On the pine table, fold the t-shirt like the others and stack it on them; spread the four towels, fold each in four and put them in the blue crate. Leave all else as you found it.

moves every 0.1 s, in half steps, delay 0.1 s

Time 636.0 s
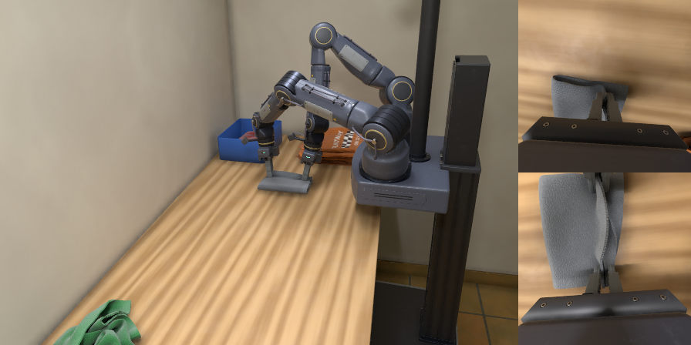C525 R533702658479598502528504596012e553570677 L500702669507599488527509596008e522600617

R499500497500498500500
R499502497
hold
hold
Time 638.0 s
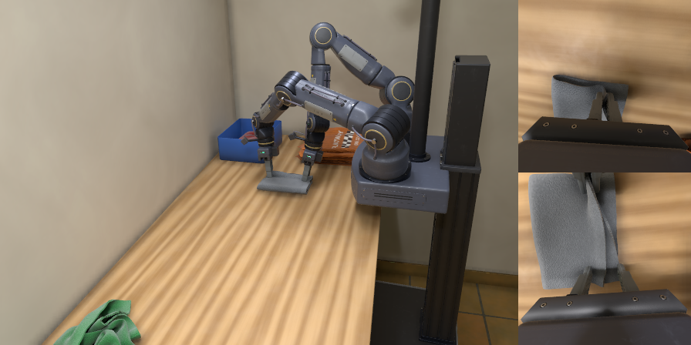C525 R535702662480598504528502596046e554569677 L500702669507599487527510596008e522600617

R502500501511500498500
R501498498510500499500
hold
hold
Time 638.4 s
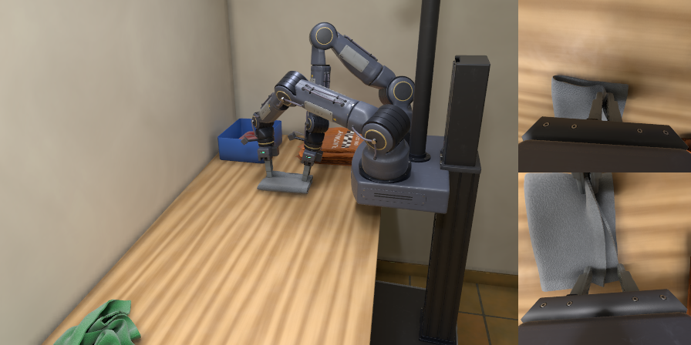C525 R535702663481598509528496596046e553568672 L500702669507599487527510596008e522600617

R503502499501500498493
hold
R501500498500500500492
hold
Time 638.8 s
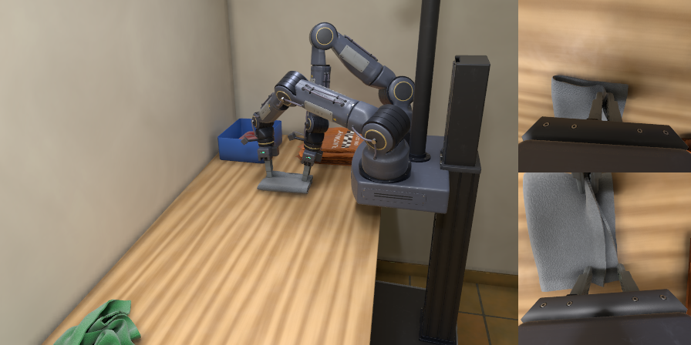C525 R535702663481598510528496596046e553568671 L500702669507599487527510596008e522600617

hold
hold
R503500499502500501495
R502500497e497500482
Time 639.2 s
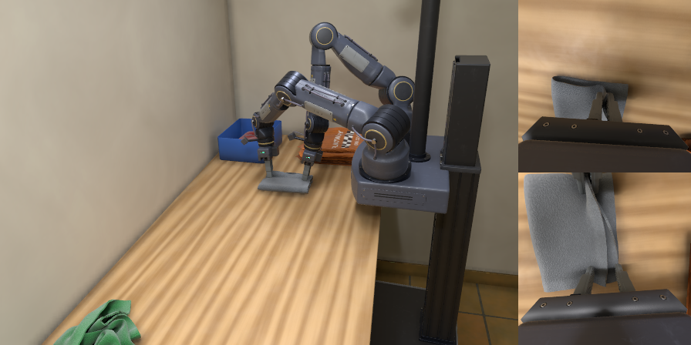C525 R535702662481598509528496596034e553568671 L500702669507599487527510596008e522600617

R500502496503500499493e497500475
R500502493e497502475
R498500492503500499494e497502482
R499500490
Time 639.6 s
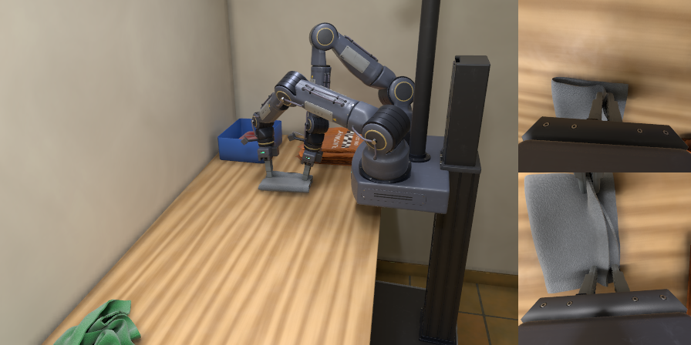C525 R534702662481598511528495596022e553568667 L500702669507599487527510596008e522600617

R499500490503500499494
R499500490
R499500490504500498493
R499502490504500498500
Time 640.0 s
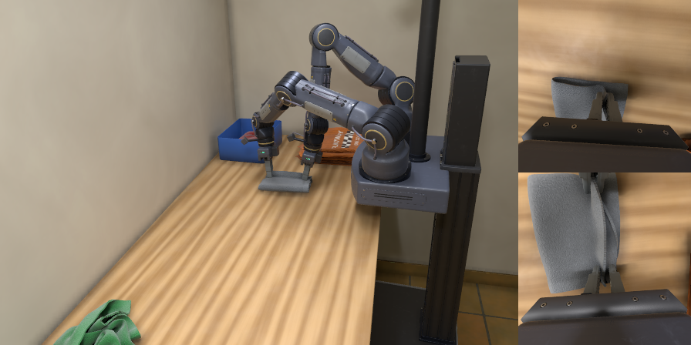C525 R534702660482598512528493596012e553567662 L500702669507599487527510596008e522600617

R499502490506500499494
R499502490506500499494
R499502490508500498495e499504464
R498502492509500497495e498506463
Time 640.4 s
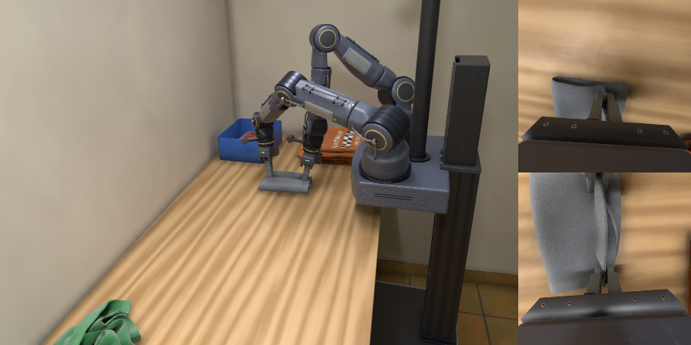C525 R534702659483597517528489595009e553568656 L500702669507599487527510596008e522600617

R498502492511498498495
R500502493508498498500
R500502496503500499500
hold
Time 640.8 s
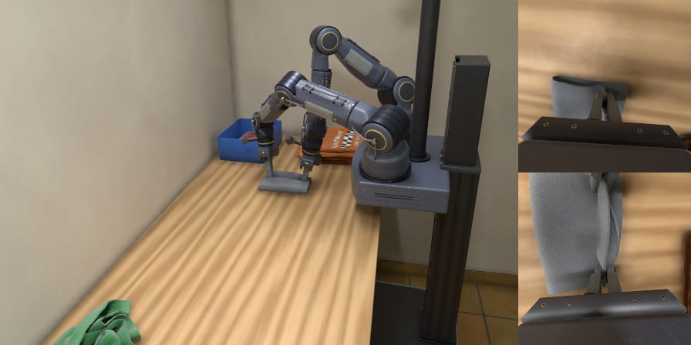C525 R533702658485596523527482594009e553568652 L500702669507599487527510596008e522600617

hold
R500498496494500501500 L501496498499500502500
R499494497489500502500 L501492498496500502500
R501490498482500505500 L503486499492500502500
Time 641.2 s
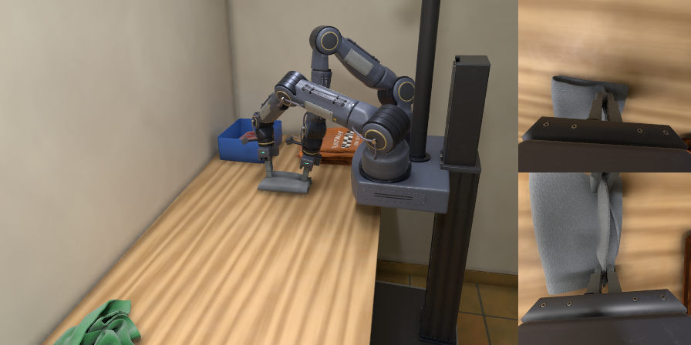C525 R533702658484597521528484595009e553567653 L500702669507599487527511596008e522600617

R503486499477500506500 L503482499491500503500
R504486498480500506500e509486553 L503484499492500502500
R503488499488500504500e506492549 L501490498494500501500
R501494498493500503500e503498528 L501496498
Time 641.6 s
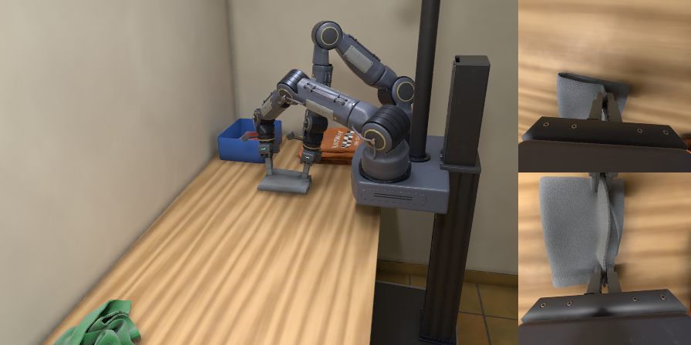C525 R533699658480598508528498596009e555565662 L500699669506598481527516595008e524599619

Re501500513
hold
hold
hold
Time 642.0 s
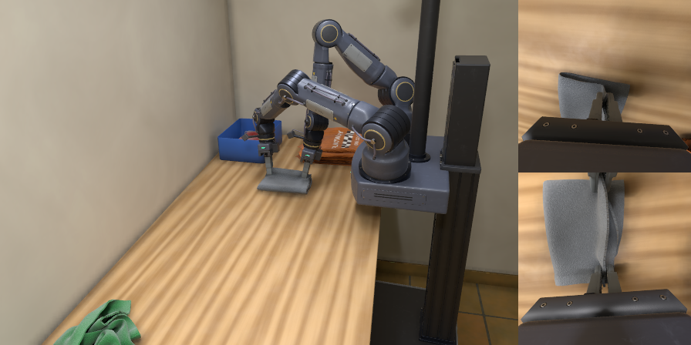C525 R533699658480598506528500596009e556564664 L500699669505598481527517595008e524599619

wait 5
R501502498
R501506498500500500510
R502508501500500500505
R502506504500500500511
R504504505
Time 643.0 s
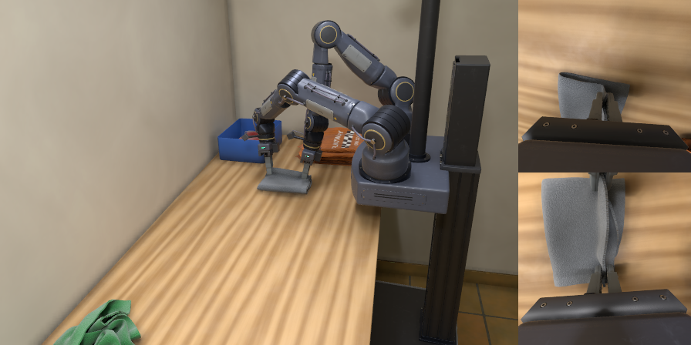C525 R533700658480598506528500596009e554566665 L500699669505598481527517595008e524599619

R504502505 L501498498499500502500
R503498502
hold
hold
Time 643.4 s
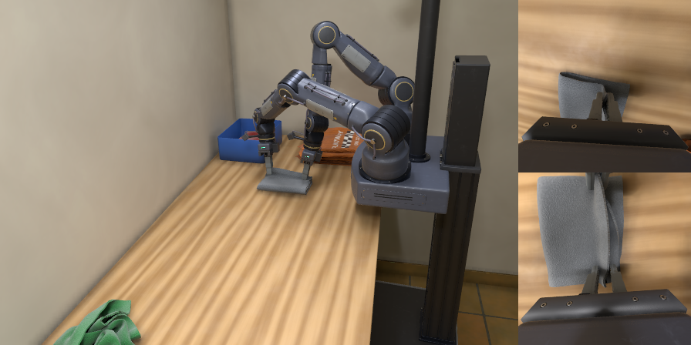C525 R533700659480598506528500596020e554566667 L500699669505598481527517595008e524599620

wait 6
R503496499
R501494498500500500490
R501494498500500500490
R501498498500500500490
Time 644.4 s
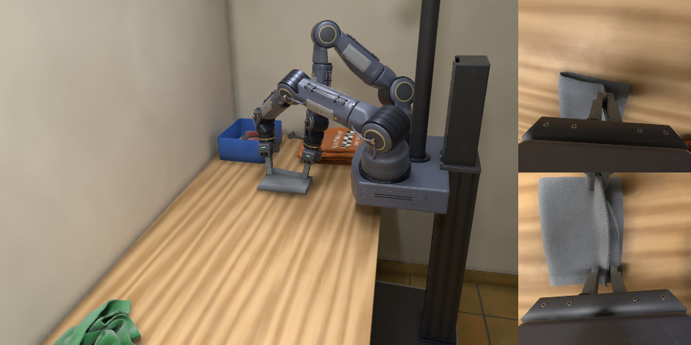C525 R533700659480598506528500596020e555565666 L500699669505598481527517595008e524599620

R502500497
hold
R501498498500500500495
R501498498500500500495
